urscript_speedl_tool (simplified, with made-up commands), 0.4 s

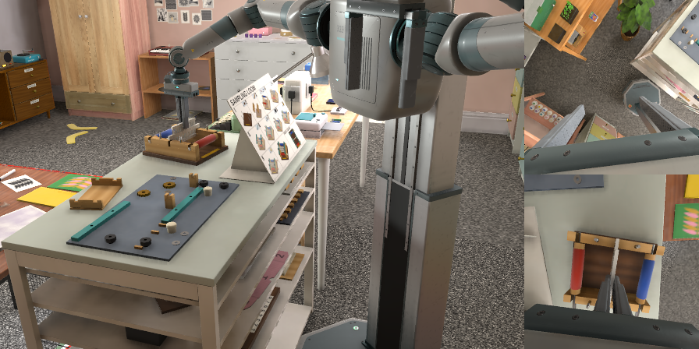R -311 587 1941, 0 100 0, -87 0 50, 6. L 182 202 839, 0 100 0, -45 0 89, 128. Base. Camera 698, -1 38 92, 100 2 0

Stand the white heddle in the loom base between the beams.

right: speedl(in_tool([0.000, 0.000, 0.023, 0.00, 0.00, 0.00]), a=5)
right: rq_move(255)
left: speedl(in_tool([0.000, 0.000, 0.000, 0.00, 0.00, 0.00]), a=5)
left: rq_move(0)
set_base([0.000, 0.000, 0.000])
